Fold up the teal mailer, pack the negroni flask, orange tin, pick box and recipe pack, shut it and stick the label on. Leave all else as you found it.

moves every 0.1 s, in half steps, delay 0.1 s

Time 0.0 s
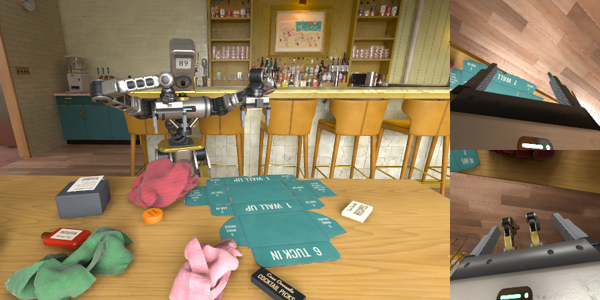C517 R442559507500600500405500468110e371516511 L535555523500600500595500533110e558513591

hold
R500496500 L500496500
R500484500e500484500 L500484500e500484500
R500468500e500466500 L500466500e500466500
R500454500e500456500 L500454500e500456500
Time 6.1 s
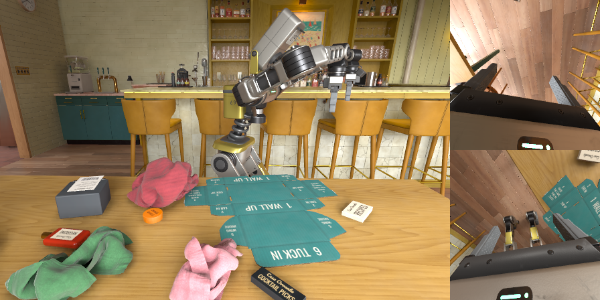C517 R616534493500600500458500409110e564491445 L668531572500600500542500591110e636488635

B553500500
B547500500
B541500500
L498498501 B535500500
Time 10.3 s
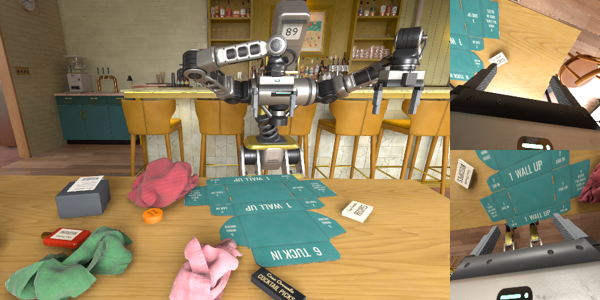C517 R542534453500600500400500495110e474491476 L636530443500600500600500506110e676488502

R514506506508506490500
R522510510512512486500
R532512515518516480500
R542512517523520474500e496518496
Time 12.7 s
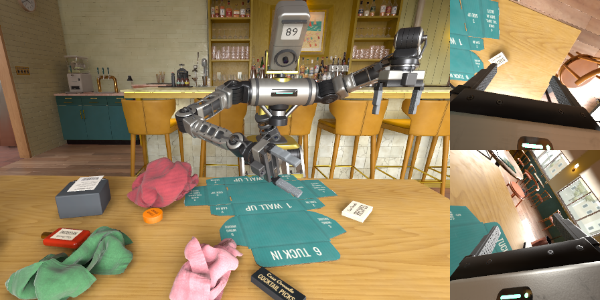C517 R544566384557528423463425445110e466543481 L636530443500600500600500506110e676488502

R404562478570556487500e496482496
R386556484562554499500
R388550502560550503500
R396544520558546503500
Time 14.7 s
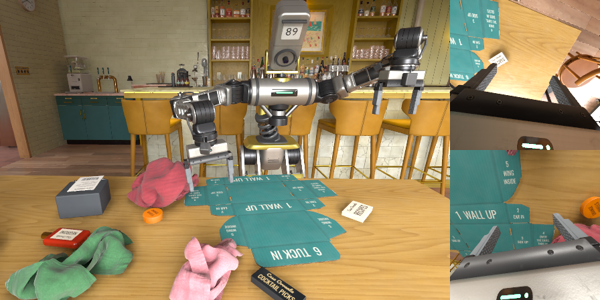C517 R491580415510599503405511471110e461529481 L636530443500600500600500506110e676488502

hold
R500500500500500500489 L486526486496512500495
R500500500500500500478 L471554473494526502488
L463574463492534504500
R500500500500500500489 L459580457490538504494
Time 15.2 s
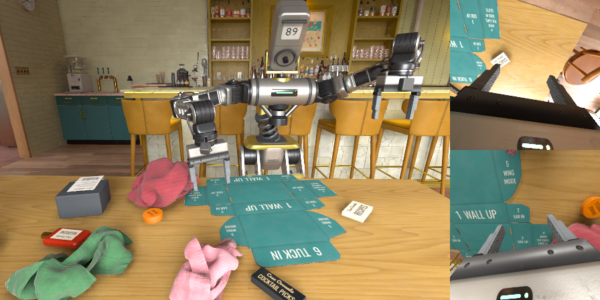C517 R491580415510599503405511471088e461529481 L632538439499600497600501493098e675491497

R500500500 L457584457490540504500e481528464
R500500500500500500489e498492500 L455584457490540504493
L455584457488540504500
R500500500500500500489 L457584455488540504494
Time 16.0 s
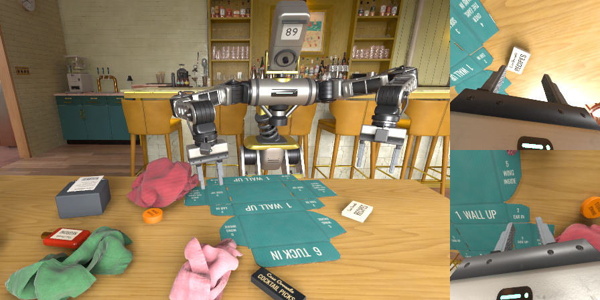C517 R491580415510599503405511471044e461528481 L614572421489599487581502441074e666506483

L484532482494516502500
hold
L500500500
hold
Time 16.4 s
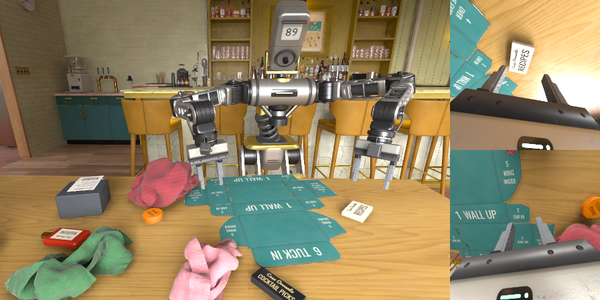C517 R491580415510599503405511471044e461528481 L610580417486598485572500431074e663510480

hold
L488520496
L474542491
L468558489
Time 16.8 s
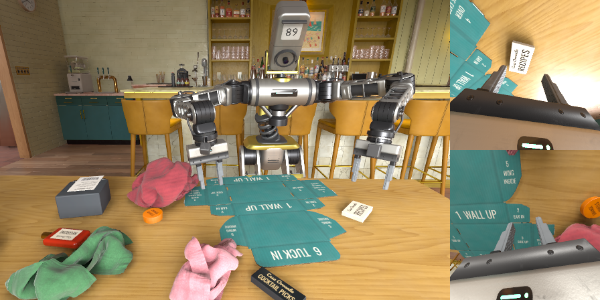C517 R491580415510599503405510471044e461528481 L608583417485598485572500431074e660512478

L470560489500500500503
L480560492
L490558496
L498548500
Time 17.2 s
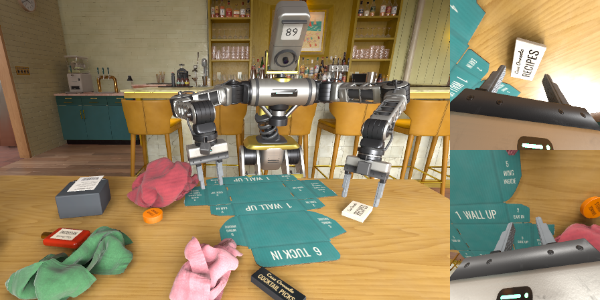C517 R491580415510599503405511471044e461528481 L603596415486598485572500431077e655520475

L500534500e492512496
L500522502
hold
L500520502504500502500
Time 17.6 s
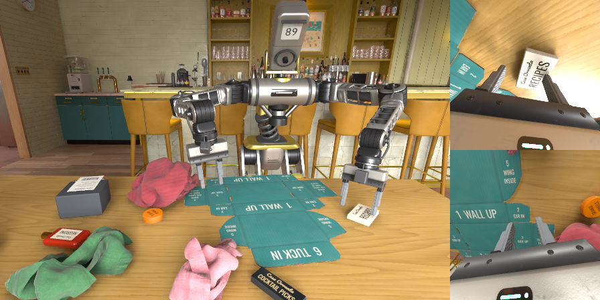C517 R491580415510599503405511471044e461528481 L603600415487598483572498431077e654520474

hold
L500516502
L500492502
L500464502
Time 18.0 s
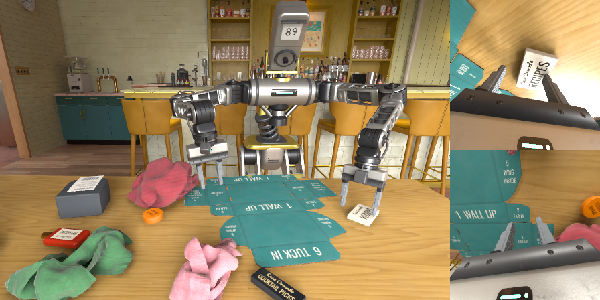C517 R491580415510599503405511471044e461528481 L603600415487598483573498431077e654520474

L500440500
L500436502
L500462500
hold
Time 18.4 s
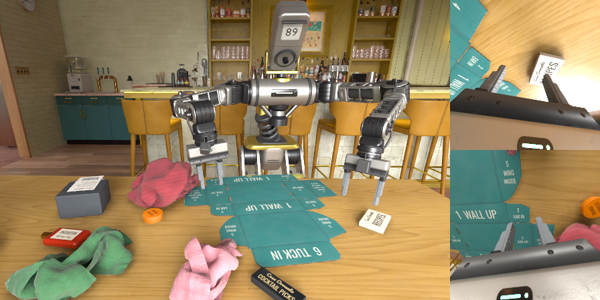C517 R491580415510599503405511471044e461528481 L603589415486598485572500431077e656515476

hold
hold
L510506480
L519514456500498500496e478512488
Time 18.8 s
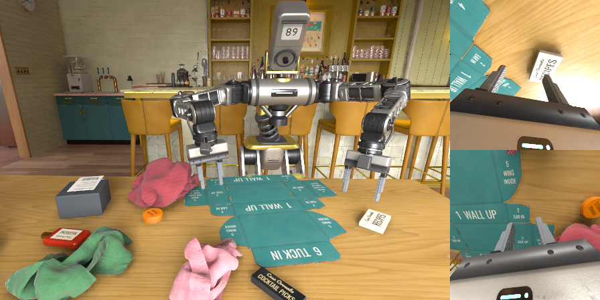C517 R491580415510599503405511471044e461528481 L603588414485598485572500431077e655516475

L525522439500496500500
L525526437
L519538458500498500500
L510548480
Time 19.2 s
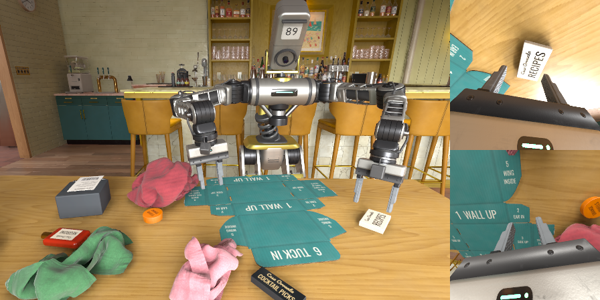C517 R491580415510599503405510471044e461527481 L607592403486598485574500432073e649520472

L504546492
L502536496
L500518500
hold
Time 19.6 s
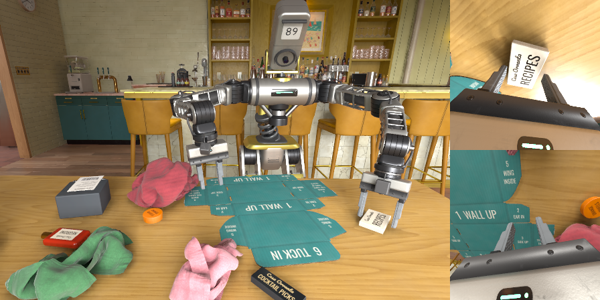C517 R491580415510599503405511471044e461527481 L609602400486598485574500433073e645526471

hold
hold
L500500500500500500496
hold
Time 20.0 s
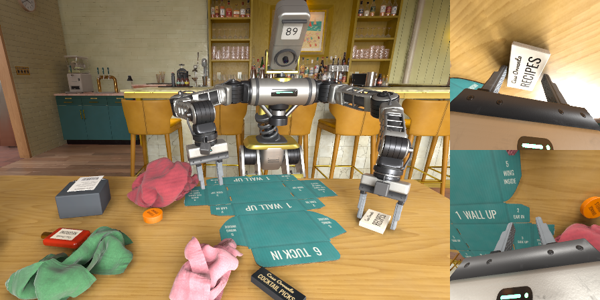C517 R491580415510599503405511471044e461527481 L609602401486598485574500433069e646527471

L500500500500500500496
hold
L500500500500500500496
hold
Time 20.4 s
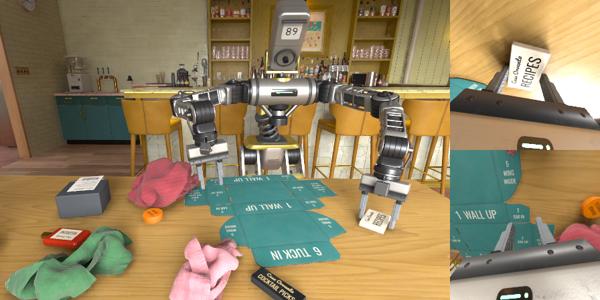C517 R491580415510599503405511471044e461527481 L609602401486598485574500433061e646527471

L500500500500500500496
hold
L500500500500500500496
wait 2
L502468500
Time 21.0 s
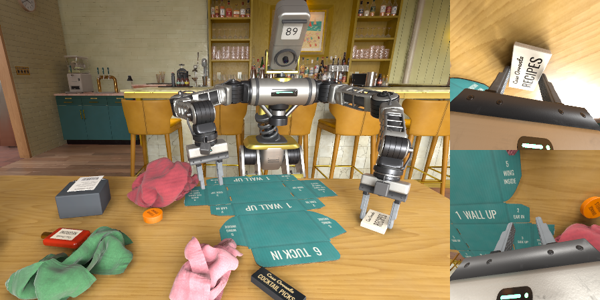C517 R491580415510599503405511471044e461527481 L609602401486598485574500433058e646527471

L510440500e518458504
L544444503
L580468508
L598486510
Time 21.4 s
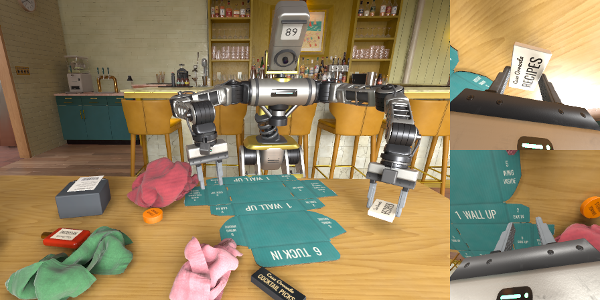C517 R491580415510599503405511471044e461528481 L618592402486598485574500433058e653520474

L598498510
L576524508
L550544505
L522550504
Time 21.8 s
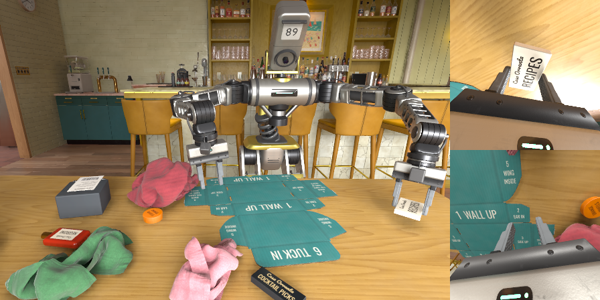C517 R491580415510599503405511471044e461528481 L633595403485598485574501433058e661522478

L506542500e492518496
L498524500e492506496
L500508500500500498514
hold
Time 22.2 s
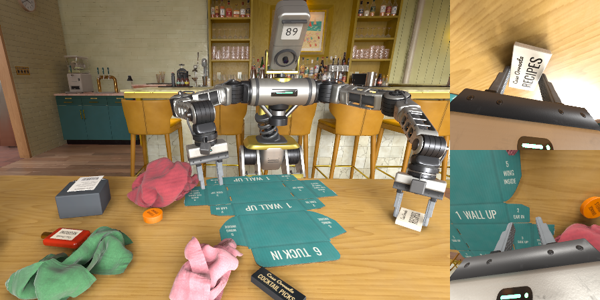C517 R491580415510599503405511471044e461527481 L635602403486598485574500433072e660526478

L500500500500500500500
hold
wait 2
R500502502 L498468500
R500504506 L492438504500496500496
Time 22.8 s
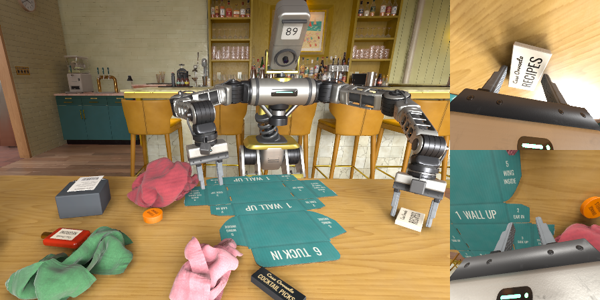C517 R491580415510599503405511471044e461527481 L635602403486598485574500433072e660524478

R500506508 L466436519504486500500
R500506510500502500500 L437456535508476502491
R500508510 L417474544510470502500e490468492
R502508512 L411486548512468500486e480468488
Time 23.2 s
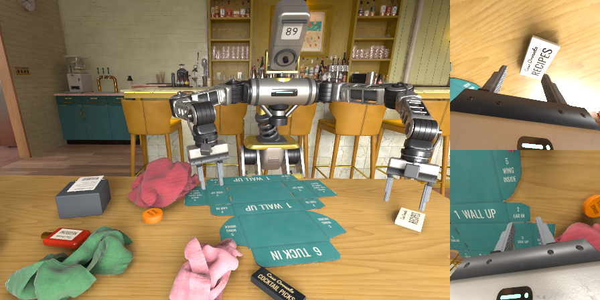C517 R491581416510599503405510472044e459528482 L626590408487598486582503443067e662517479

R502508512 L407490548512466502500
R500510512500502500500 L407490548512466502494
R502508510 L409490548512466502500
R502508510 L409492548512466502495
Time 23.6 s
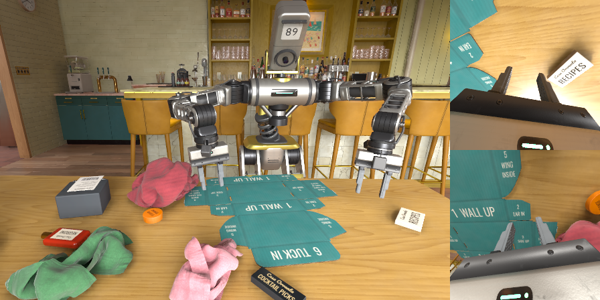C517 R492583419510599503404510473044e458529484 L606587419490599492593507465052e655513475

R500506510 L409490548512466502500e456482481
R500506508500502500500 L409490546512466502497e454482483
R500506508 L419492542510470502500e454490483
R500506506 L437494535508476502500e466494489
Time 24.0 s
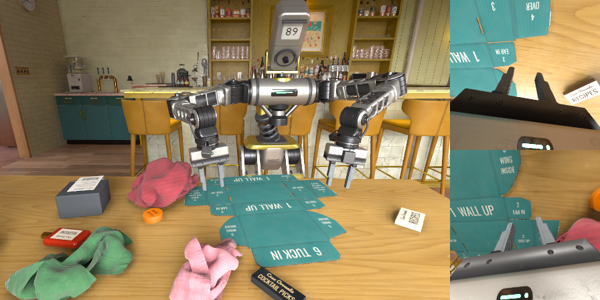C517 R492584421510599503404510474044e456529485 L586586429490599498599510490044e646510471

L464494519504486502500
L488498506
L498500500502500500500
hold
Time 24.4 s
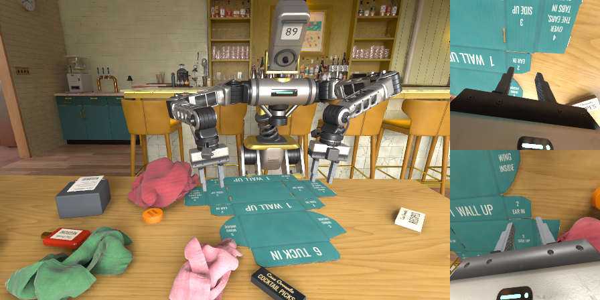C517 R492585421510599503404510474044e456530486 L579585433489599500599511499044e643509471

L500500500500500500500
hold
L502500498
R502504500 L500506498
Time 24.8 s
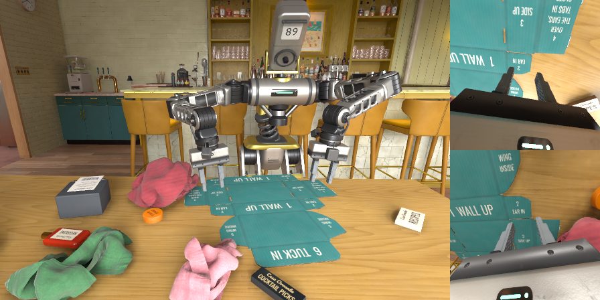C517 R492585421510599503404510474044e456530486 L579585433490599500599510499044e643509471

R502530500 L500530500
R500558500 L498556502
R498570500 L498570502
R500566500 L498566500
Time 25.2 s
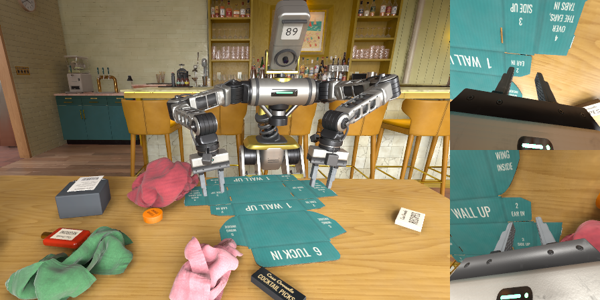C517 R492593421510599503404510474044e457533486 L579593433490599500599510499044e642515470

R500546500 L498548500e488522496
R500528500 L498528500
R500516500 L500516500
R500514500 L500512500
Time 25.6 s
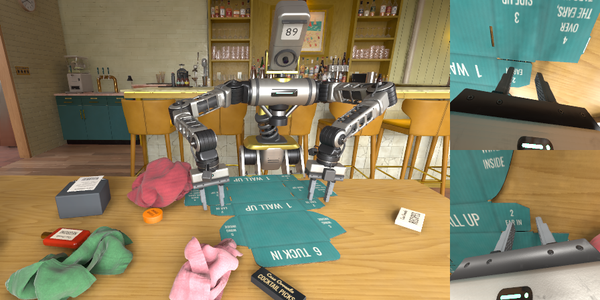C517 R492602421510599503404510474044e458537485 L579602433490599500599510499044e640519469

L500508500
R500506500
hold
hold
R508504502 L492504500
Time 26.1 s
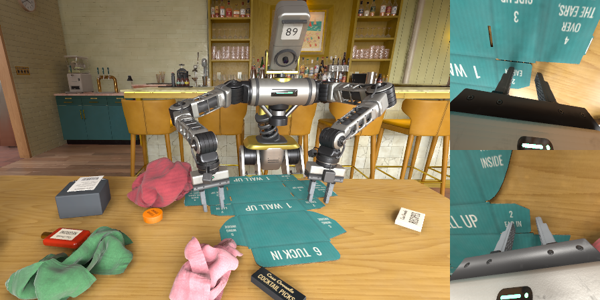C517 R492603421510599502404510474044e458537485 L579603433490599500599510499044e639519469

R516504502 L484504498
R522502504 L478502498
R528500503 L480500496
R540498497 L508498490
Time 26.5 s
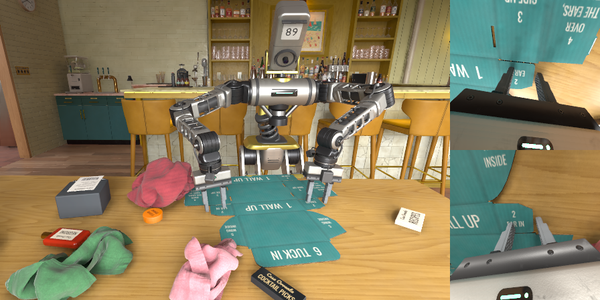C517 R494603422509600502404509474045e459537485 L577603432491600500600509499045e637519469

R560496493500502496500 L534496483500502504500
R574496490500502496500 L550496481500506504500
R576496490500502496500e533500471 L552496479e536496511
R578498490500502496500 L552496477498506504500e534498511
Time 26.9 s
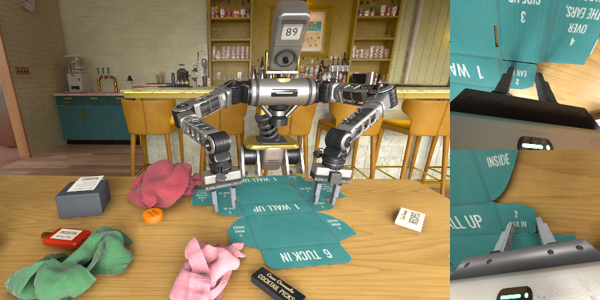C517 R504603420508600502403509476045e465538480 L586603429492600501600508498045e644519470

R578498490500502496500 L554496477498506504500e536500513
R580498490500502496500 L554498479500506504500e532504513
R578498490 L554498479500506504500e528504511
R578498492500502494500 L554498479e526502511
